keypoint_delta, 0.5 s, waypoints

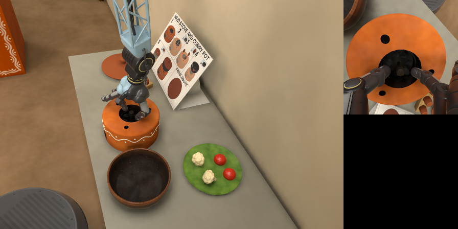R -89 801 760, -10 99 7, -82 -13 56, 44, tips 0 -35 176, 30 117 164, 0 33 178, -30 117 164. Base. Camera 923, 6 73 68, 100 -9 0

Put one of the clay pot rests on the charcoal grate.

R501472507505501497495499504t500497500i500509493m500503500r500509493 B500500500
